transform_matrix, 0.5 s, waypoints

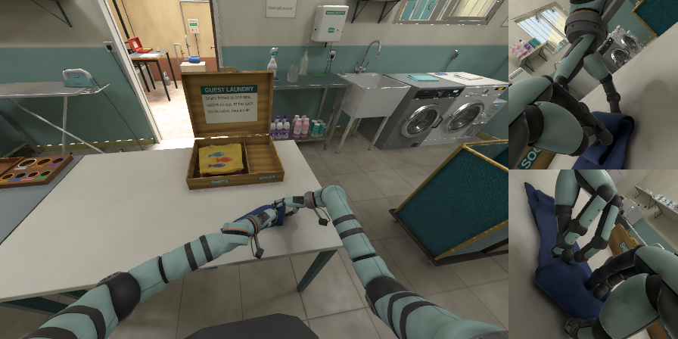R 493 -192 820, 13 33 -94, 35 87 35, 34, tips 13 17 104, 18 64 105, 3 64 105. L 457 -150 828, 29 -41 -87, -49 71 -50, 0, tips 11 -45 101, 17 -33 101, 3 -42 105. Base. Head -9 37. Camera 126 -14 1410, 73 -12 -68, -15 -99 1
right matrix: -0.927 0.354 0.127 0.493 0.376 0.867 0.326 -0.192 0.006 0.350 -0.937 0.820; gripper: 0.034; thumb: 0.013 0.017 0.104; index: 0.018 0.064 0.105; middle: 0.003 0.064 0.105
left matrix: -0.821 -0.493 0.287 0.457 -0.571 0.712 -0.409 -0.150 -0.003 -0.499 -0.866 0.828; gripper: 0.000; thumb: 0.011 -0.045 0.101; index: 0.017 -0.033 0.101; middle: 0.003 -0.042 0.105
base: 0.000 0.000 0.000
head: -0.151 0.650

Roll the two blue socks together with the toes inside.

right matrix: -0.927 0.354 0.126 0.493 0.376 0.868 0.325 -0.191 0.006 0.349 -0.937 0.817; gripper: 0.000; thumb: 0.016 0.054 0.091; index: 0.017 0.036 0.096; middle: 0.004 0.047 0.100
left matrix: -0.821 -0.493 0.286 0.458 -0.570 0.712 -0.409 -0.149 -0.002 -0.499 -0.866 0.829; thumb: 0.019 -0.073 0.079; index: 0.014 -0.014 0.088; middle: 0.004 -0.029 0.096
base: -0.001 0.000 0.000
head: -0.153 0.650
